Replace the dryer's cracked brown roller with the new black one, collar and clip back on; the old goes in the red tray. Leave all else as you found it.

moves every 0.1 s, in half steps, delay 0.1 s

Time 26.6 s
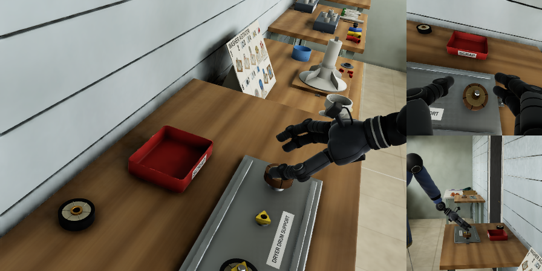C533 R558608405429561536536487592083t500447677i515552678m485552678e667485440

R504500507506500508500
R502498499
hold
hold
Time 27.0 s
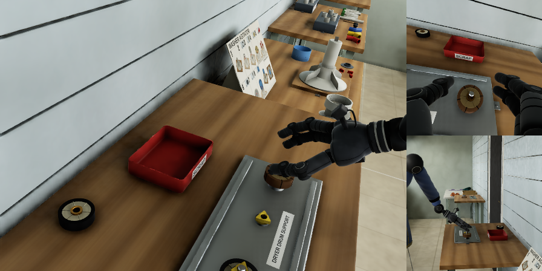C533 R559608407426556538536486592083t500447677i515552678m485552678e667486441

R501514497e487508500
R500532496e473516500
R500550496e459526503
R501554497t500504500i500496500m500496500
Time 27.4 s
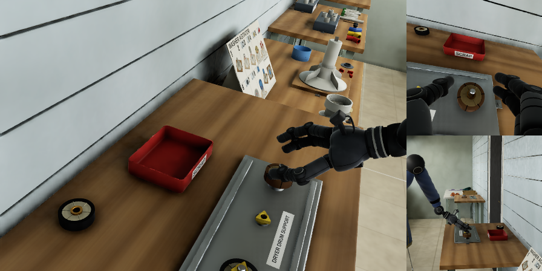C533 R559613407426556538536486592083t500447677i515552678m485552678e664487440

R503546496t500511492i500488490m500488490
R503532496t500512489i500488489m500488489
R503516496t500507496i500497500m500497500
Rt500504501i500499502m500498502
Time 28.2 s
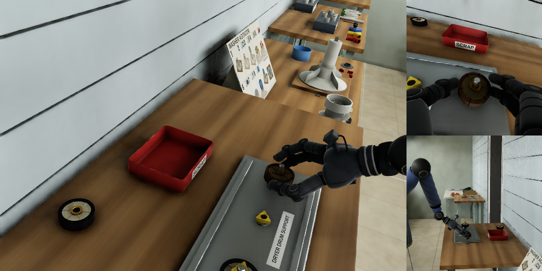C533 R559622406426556538536486592057t500459671i515537672m485541673e655492440

R499490498
R499476498
R502460499
R504450498t500508497e543476505
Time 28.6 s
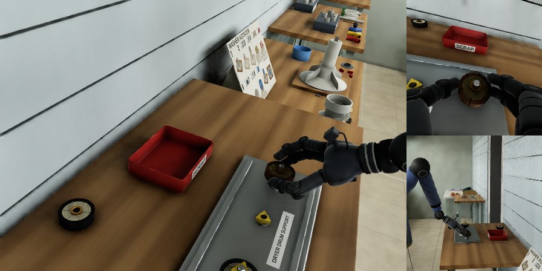C533 R559620406426556538536486592055t500460670i515534670m485542672e657492440

R501442497e549474504
R499436498e553474507
R489438501500498500500i500500499m500491497e551486517
R469446505499496498500
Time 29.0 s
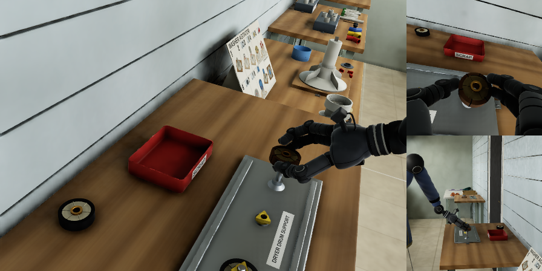C533 R559608407426556538536486592055t500461669i515534670m485543672e666486440

R448464508498492496500
R433488514500488496500m500489497
R421506517499486494500e492552551
R409514519497484495500e483558547
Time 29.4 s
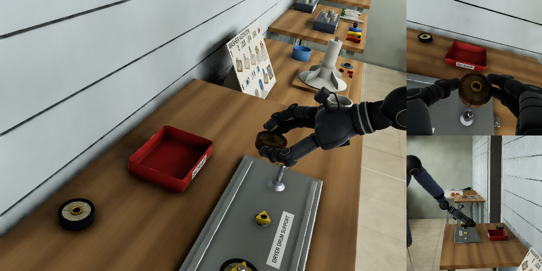C533 R548603409426558533530485594054t500461669i515533669m485543671e671488446

R400516519497484495500e478560545
R397518523497484495500t500507497i500499499e472562541
R397518523497482495500e467558532
R397518523497482495500
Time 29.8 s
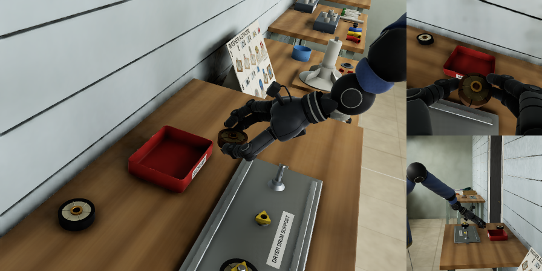C533 R527607414426563524520486597054t500461669i515533669m485543671e666499454

R399518522497482495500
R398516520499484494500
R403516520499484494500
R409514519497486495500e452542498
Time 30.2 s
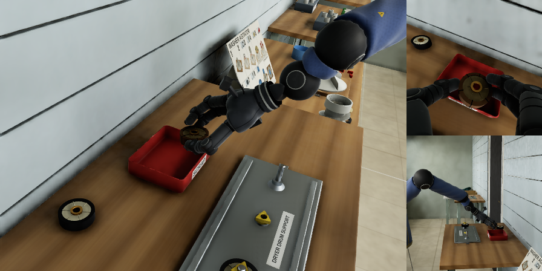C533 R506611419427567515508486599054t500462668i515532668m485543671e657509457

R428512516498488496500e460534496
R449506510499492498500
R471504501500494500500
R488500499
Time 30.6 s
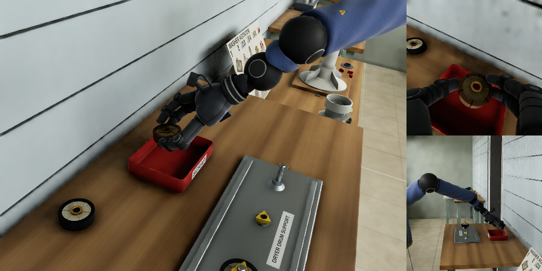C533 R492614423429570508500488599054t500461668i515532668m485543671e649515455

R497498499
hold
hold
R507508492
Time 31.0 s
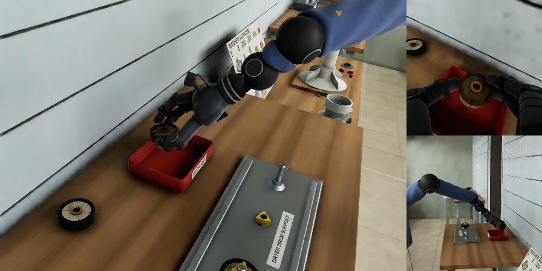C533 R491614423428569508499488599054t500461668i515532668m485543671e648516455

R513518487
R514532488
R509540491
R503540496
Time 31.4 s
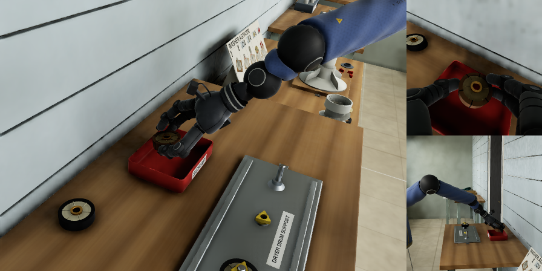C533 R493619421428569508499488599054t500461668i515532668m485543671e648517456

R501532497
R501524497
R501520497t500505498i500500499m500491497
R501510497t500502499i500500499m500497499
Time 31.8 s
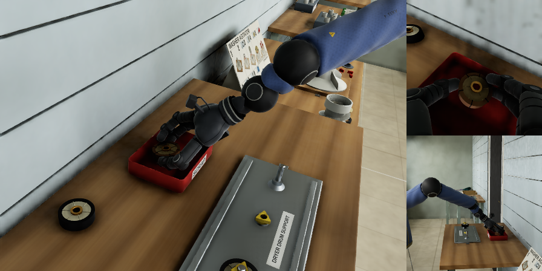C533 R493626421428569508499488599054t500461668i515532668m485543671e646521458

Rt500499501i500501501m500501501
Rt500499503i500502504m500502504
Rt500497506i500504507m500502506
Rt500497507i500503508m500503506
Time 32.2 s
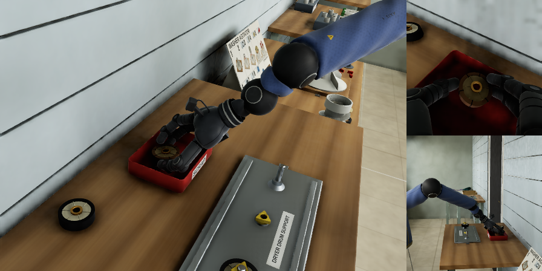C533 R494627421428569508499488599059t500459671i515535672m485546674e645522458

Rt500496506i500507506
Rt500497503i500507504m500500502
Rt500496501i500507501
Ri500505500
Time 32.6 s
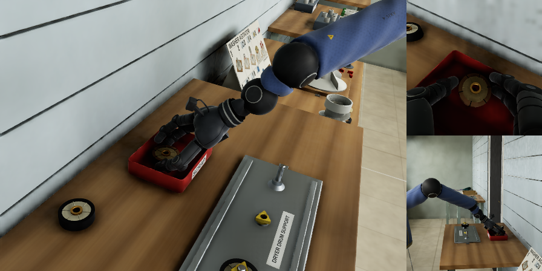C533 R494627421428569508499488599067t500455676i515542678m485548678e645522458

Rt500496500
Ri500502500
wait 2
R501490497t500492500i500506500m500505500
R501478497t500490500
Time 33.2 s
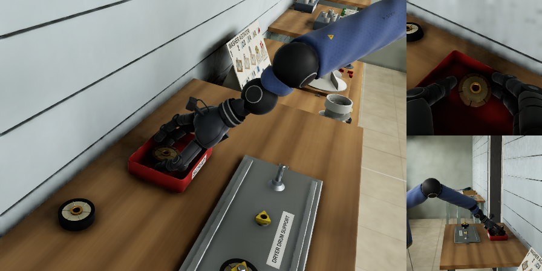C533 R494627421428569508499488599072t500452676i515546678m485547678e646522458

R500460496t500494500
R498448496t500500501i500503500e509476491
R495434491t500502500e508468485
R490430485t500502500i500501500e504470482
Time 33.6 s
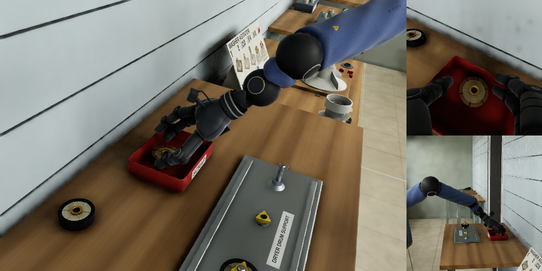C533 R494621421428569508499488599085t500444677i515551678m485551678e647518457

R475442468501500502500e486482478
R460466453500498504500e467496470
R445488436501498506500
R436500427502498508500
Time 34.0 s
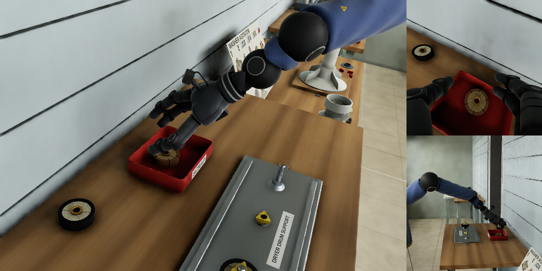C533 R489610416427568507498488599083t500446677i515552678m485552678e645513451

R432504418501498511500
R429506417501498511500
R429506417500498509500
R430506414500498509500
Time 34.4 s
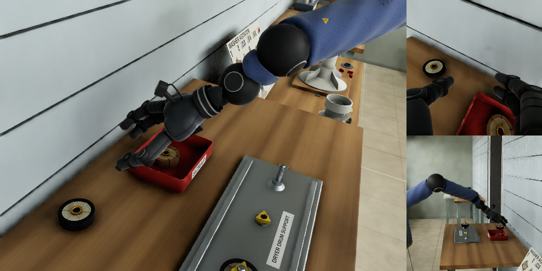C533 R474611401423564506498487599083t500446677i515552678m485552678e632517442

R430506414501498511500e433526438
R431506416503498510500e433528435
R436508422503498510500e440534443
R444514434500498509500e450538454
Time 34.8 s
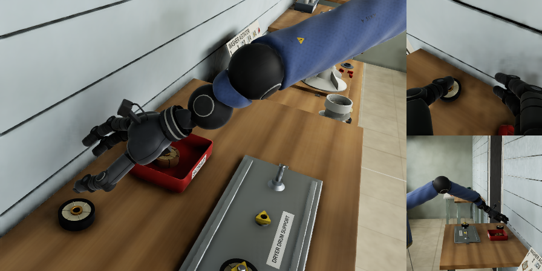C533 R459612384420559506497486599083t500446677i515552678m485552678e618521429

R462518456
R481520476
R495514489
hold
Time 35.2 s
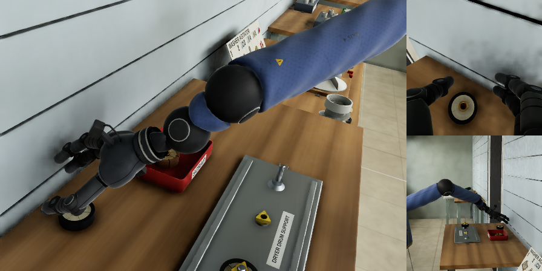C533 R450616374418557505497486599083t500446677i515552678m485552678e610527421

R501498497501500502500
hold
hold
R512500494
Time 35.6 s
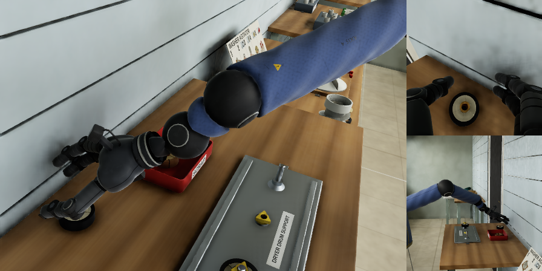C533 R450617373417556505497486599083t500446677i515552678m485552678e609527421

R524504490
R533506486
R533510486
R523518488
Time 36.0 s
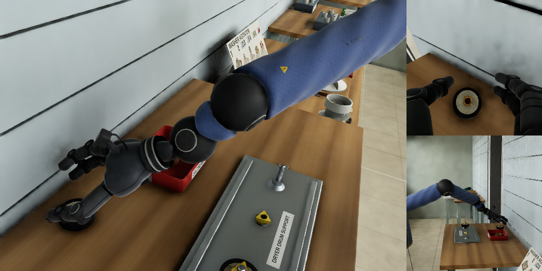C533 R454618372417556505497486599083t500446677i515552678m485552678e611526422

R511528495
R501534497
R499532498
R501526497
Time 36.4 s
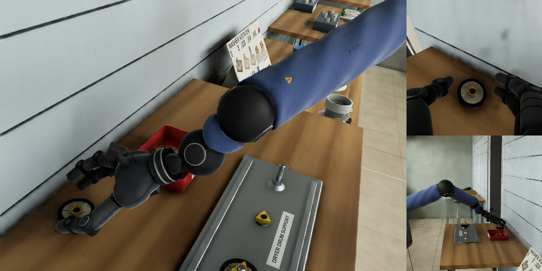C533 R457624371417556505497486599083t500446677i515552678m485552678e610529423

R501520497t500504500i500496500m500496500
R501512497t500511492i500488490m500488489
R500506500t500512490i500488490m500488489
R500502500t500508494i500496499m500497499
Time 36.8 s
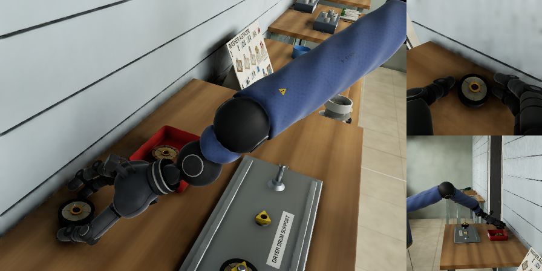C533 R457628370417556505497486599073t500451675i515547676m485546676e609531423

Rt500503502i500499503m500499503
Rt500506503i500496503m500495502
Rt500509501i500492499m500491498
R501496497
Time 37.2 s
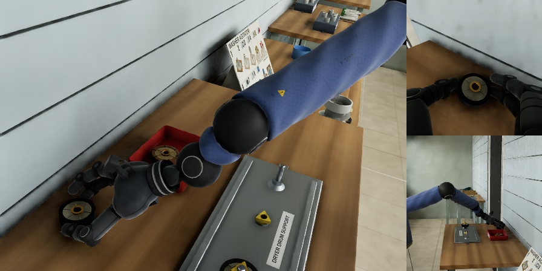C533 R457629371417556505497486599059t500459672i515539673m485542673e609532424

R501488497t500508497i500496498m500492497
R501476497i500498498
R504456498m500491497
R507440501
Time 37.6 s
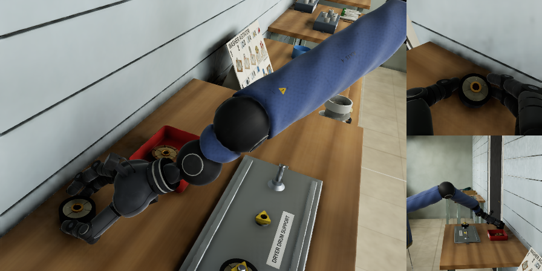C533 R457627371417556505497486599054t500461671i515534671m485542672e609530424

R525426510500502500500t500506497
R546422519500504500500
R572442531500508500500
R587466539501512497500
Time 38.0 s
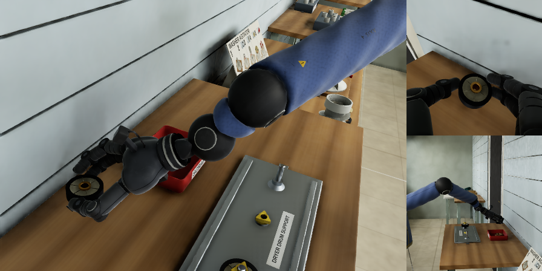C533 R462614373417556506498486599054t500461670i515534671m485542672e616522426

R597488545501514497500e551464535
R597496545501514497500i500500499m500490497e550466533
R598502547501514497500
R597500545501514497500
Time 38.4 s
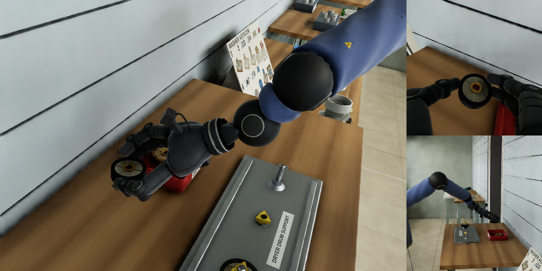C533 R481609382418556514507486599054t500461669i515534670m485542671e628513434

R597500545501514497500t500507497i500500499
R599500544501514497500
R600500546501516497500e551474526
R600498546501516497500e552472523
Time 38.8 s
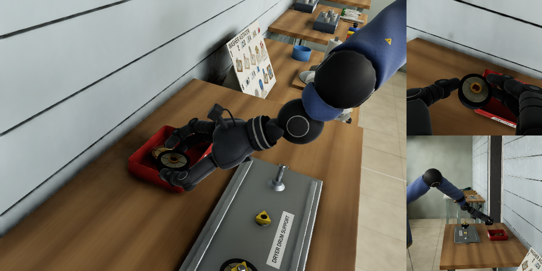C533 R501609392420556521516486598054t500461669i515533669m485542671e639507441

R597500545501514497500e552476523
R598500547501514497500e552478523
R598502547501514497500i500499499m500489497e551478521
R597498545501514497500e552478519
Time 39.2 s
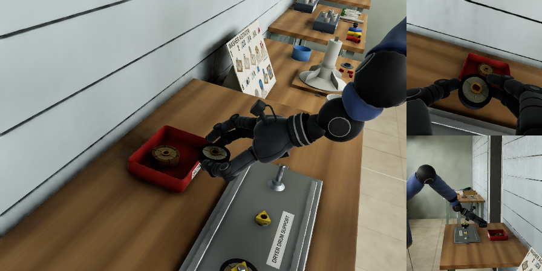C533 R522609402423557529525486596054t500462668i515533669m485543671e651502446

R591500542501514497500e548482516
R580500538501514497500e543486514
R559500528501510497500t500507497i500500499m500489497e530490511
R539500516e522492507
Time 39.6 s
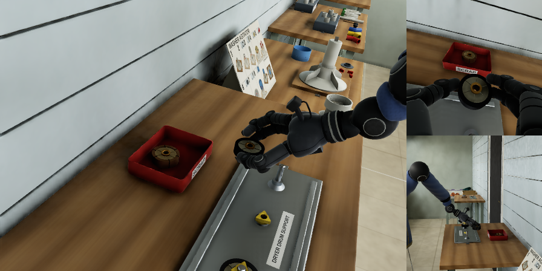C533 R540609411426557535533486593053t500461668i515532668m485542670e662497449

R521500505502504499500e506498504
Re499504503
R499498498
Rt500508497m500489497
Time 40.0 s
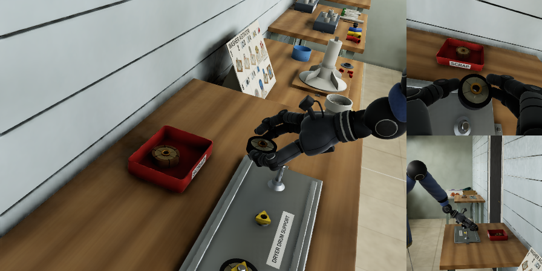C533 R546610414427557538536485592053t500461667i515532667m485542670e664496450

hold
hold
R512498489
R526500480
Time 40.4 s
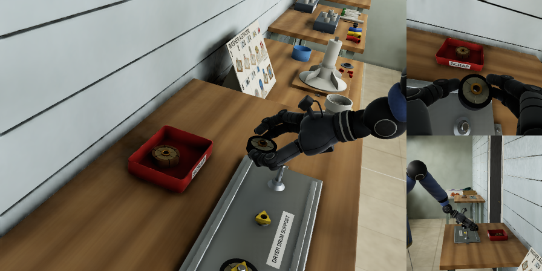C533 R546609414427557538536485592053t500462667i515532667m485543670e664496450

R542502472502500499500e497482481
R550504466503500501500e494476471
R546502468504500500500
R535504476
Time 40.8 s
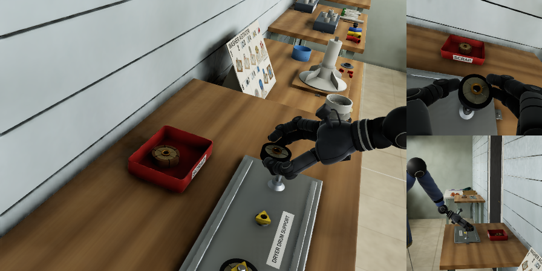C533 R555610408427557538536484592053t500462666i515532667m485543670e664492445

R517508489
R507514496
R501518497
R500518496
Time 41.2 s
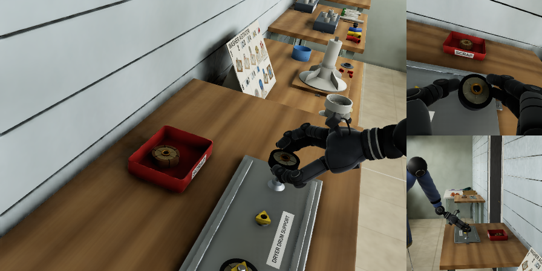C533 R558613407427557539536483592053t500462666i515532667m485543669e661490442

R501526497
R499526498
R501528497
R501528497e476518501
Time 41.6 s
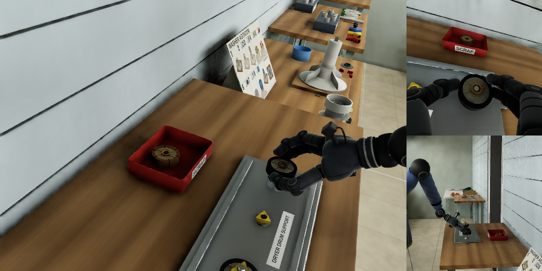C533 R558619407428557539536483592053t500462666i515532667m485543669e656494443

R501528497
R501524497
R501514497
hold
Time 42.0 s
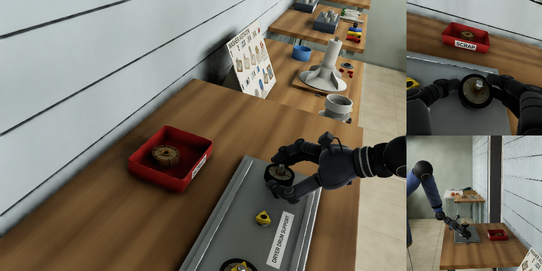C533 R558623406427556539536483592053t500463666i515532667m485543669e653496442

hold
Rt500503499m500494499
R502504499t500500501m500499500
R502502499t500498503i500501503m500501503
R502500499t500498504i500503505m500502505
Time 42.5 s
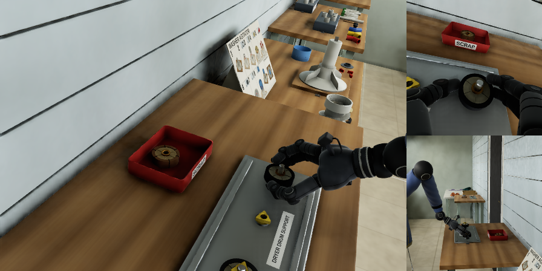C533 R558624406428557539536483592054t500462666i515532667m485544669e652496442

R501494497t500498506i500504508m500501506
R501490497t500492509i500507507m500507506
R501478497t500488507i500515506m500507504
R501466497m500505503
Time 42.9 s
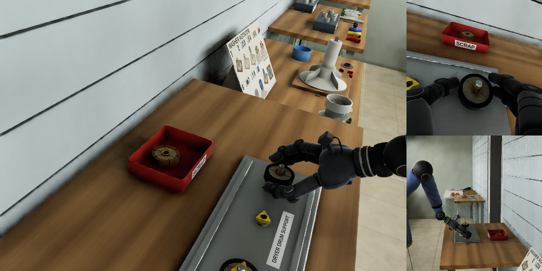C533 R558623407428557539536483592067t500455675i515539676m485550676e653496442

R500450496498502496500t500494501i500510502m500501501
R499444494495502491500t500492499i500495493m500495500e555474515
R497448490491502487500t500502499i500488486m500488492e557478516
R495460485488502481500t500511492i500487484m500488490e543486514
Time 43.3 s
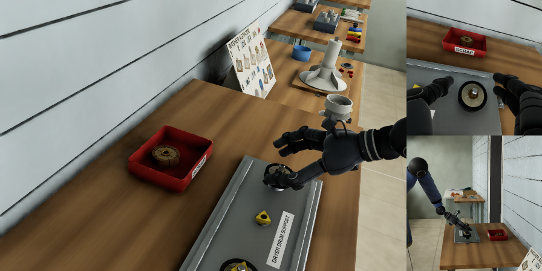C533 R558613406430560538536484592081t500445677i515545675m485550678e660491443

R490474476486502476500t500512493i500489488m500487483e523492506
R486486467483502471500t500511489i500490494m500489488
R484496459482504469500t500512487i500497498m500489493
R484498454481504467500t500511490i500495500m500497499
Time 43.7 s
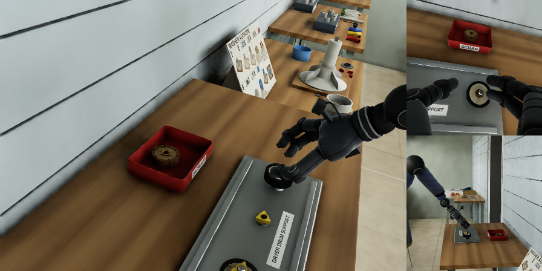C533 R556609401443576532536487593050t500459667i515530660m485533661e666488443

R485500454479504468500t500508494m500495500
R484500454479504468500t500505498
R485502456479504468500t500501501i500500499m500499499
R482502455481502467500t500495503i500498499m500498499e455516482
